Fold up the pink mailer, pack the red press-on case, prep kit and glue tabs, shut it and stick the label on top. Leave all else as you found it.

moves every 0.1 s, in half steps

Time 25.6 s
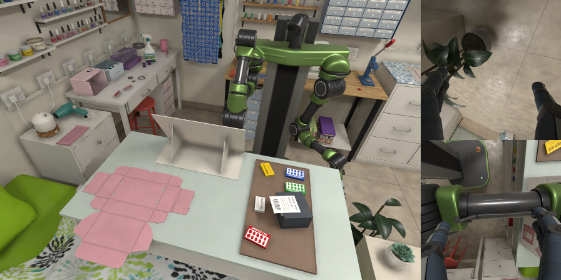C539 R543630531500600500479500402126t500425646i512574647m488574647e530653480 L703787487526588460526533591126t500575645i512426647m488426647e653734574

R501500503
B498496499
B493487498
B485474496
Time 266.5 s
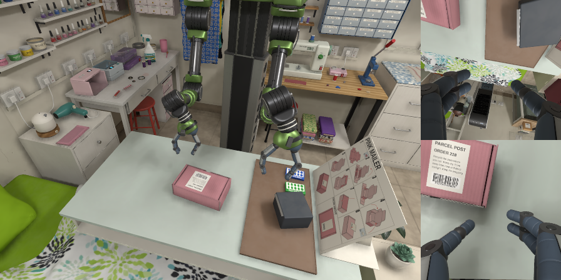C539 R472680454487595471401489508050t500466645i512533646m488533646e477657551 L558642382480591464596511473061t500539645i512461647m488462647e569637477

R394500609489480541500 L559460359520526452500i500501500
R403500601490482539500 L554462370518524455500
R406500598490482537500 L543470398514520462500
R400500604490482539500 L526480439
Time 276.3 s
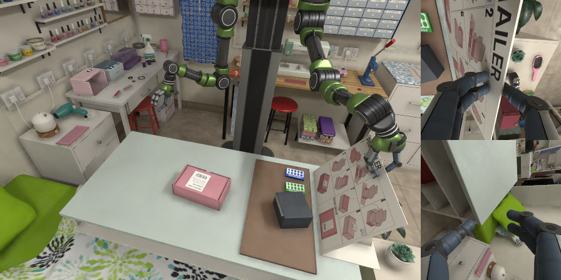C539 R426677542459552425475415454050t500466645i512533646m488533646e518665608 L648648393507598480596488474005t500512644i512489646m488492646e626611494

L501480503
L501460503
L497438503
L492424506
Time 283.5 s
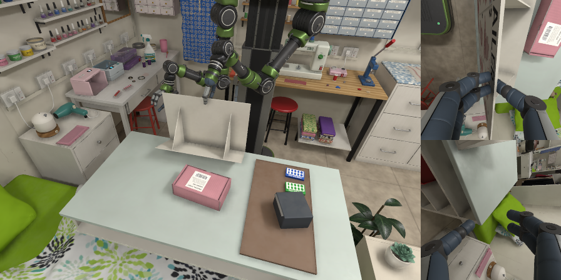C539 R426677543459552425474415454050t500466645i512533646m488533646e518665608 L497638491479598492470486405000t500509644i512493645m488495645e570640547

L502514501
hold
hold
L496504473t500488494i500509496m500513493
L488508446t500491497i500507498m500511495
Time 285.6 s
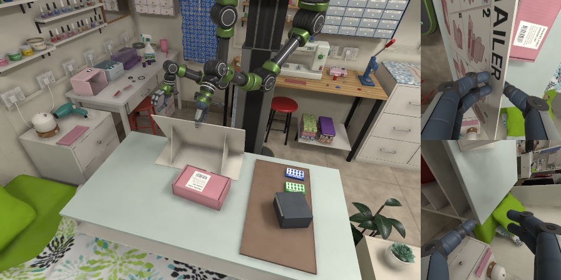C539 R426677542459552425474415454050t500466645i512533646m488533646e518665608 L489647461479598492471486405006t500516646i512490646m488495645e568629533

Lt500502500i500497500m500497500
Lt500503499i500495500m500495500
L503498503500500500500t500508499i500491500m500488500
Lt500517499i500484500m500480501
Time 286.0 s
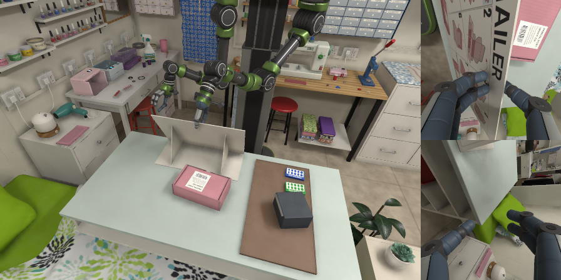C539 R426677542459552425474415454050t500466645i512533646m488533646e518665608 L489648461479597492470486406015t500520646i512485646m488490645e568629533

Lt500517499i500482500m500478501
Lt500510499
Lt500503500
Lm500496500
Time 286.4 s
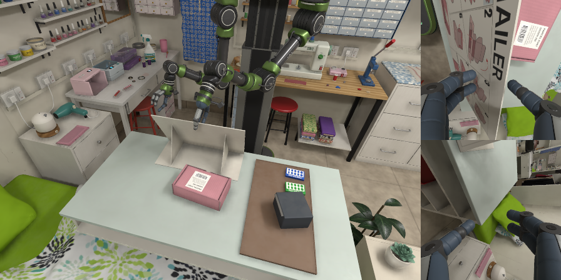C539 R426677543459552425474415454050t500466645i512533646m488533646e518665608 L489648461479598492470486405049t500535645i512468646m488469646e568629533

L502496501
hold
hold
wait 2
L504494501
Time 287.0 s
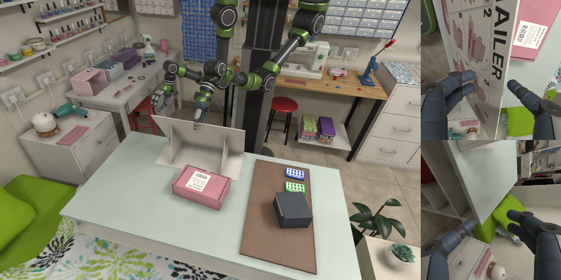C539 R426677543459552425474415454050t500466645i512533646m488533646e518665608 L489648461479598492470486405050t500535645i512467646m488468646e568629533

L504484501
L504472501
L501460503
L501450503
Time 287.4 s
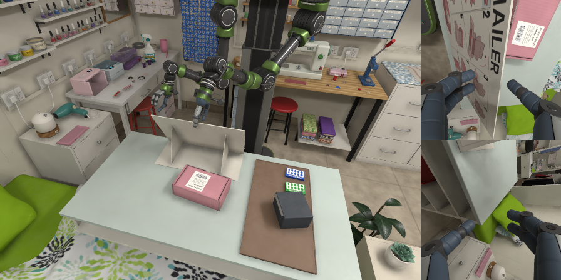C539 R426677542459552425474415454050t500466645i512533646m488533646e518665608 L489643461479598492471486405050t500535645i512467646m488468646e567628532

L503442503
L504446501
L504464501
hold
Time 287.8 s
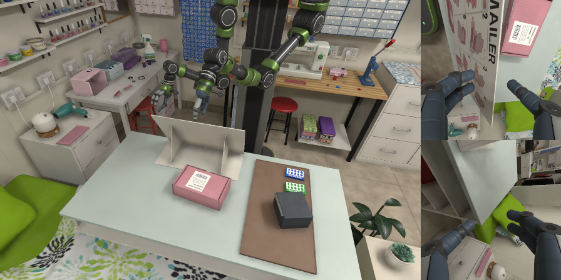C539 R426677543459552425474415454050t500466645i512533646m488533646e518665608 L489635461479598492470486405050t500535645i512467646m488468646e565625531

hold
hold
hold
L510450520
L516410535
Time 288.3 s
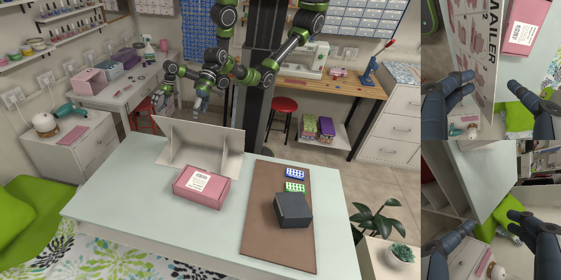C539 R426677542459552425474415454050t500466645i512533646m488533646e518665608 L490634461480598492470486405050t500535645i512467646m488468646e565624530

L514410534
L510450522
L506484508
hold
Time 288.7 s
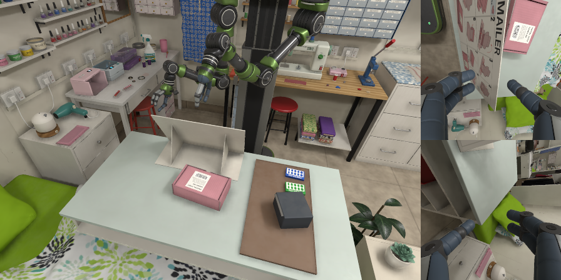C539 R426677543459552425474415454050t500466645i512533646m488533646e518665608 L491623466479598492470486406050t500535645i512467646m488467646e563622530

hold
hold
hold
hold
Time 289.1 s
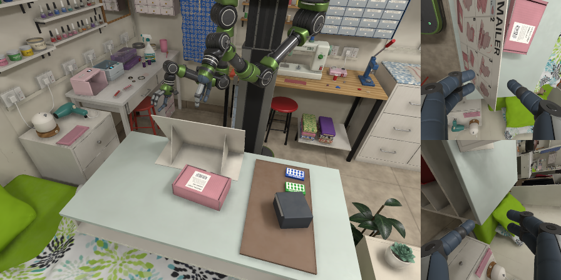C539 R426677542459552425474415454050t500466645i512533646m488533646e518665608 L491623466479598492470486405050t500535645i512467646m488467646e563622530

hold
hold
hold
hold
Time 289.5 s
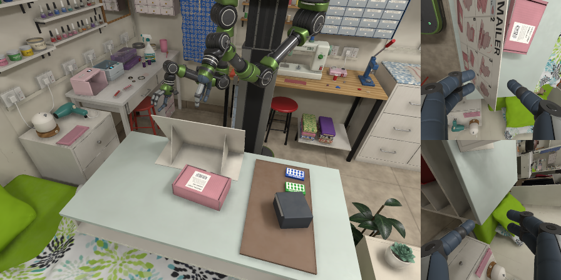C539 R426677543459552425474415454050t500466645i512533646m488533646e518665608 L491623466479598492470486405050t500535645i512467646m488467646e563622530

hold
hold
hold
hold
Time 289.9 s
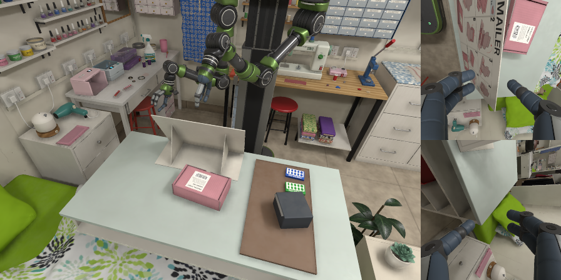C539 R426677542459552425474415454050t500466645i512533646m488533646e518665608 L491623466479598492470486405050t500535645i512467646m488467646e563622530

done
